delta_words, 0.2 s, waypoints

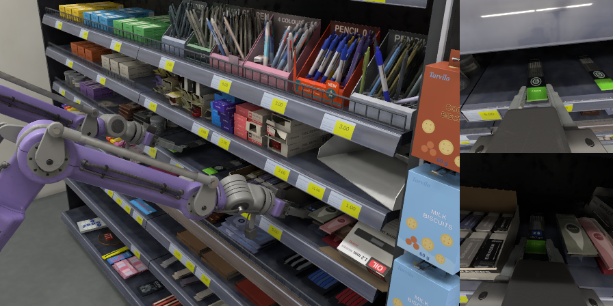R 182 627 1074, 72 47 51, 58 0 -81, 41. L -181 607 1453, 70 50 52, 60 0 -80, 41. Camera 1515, 0 40 92, 100 0 0

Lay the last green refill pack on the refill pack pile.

R left 5 up 6 near 5 close 2 L right 36 up 2 near 39 tipaway 0 close 3
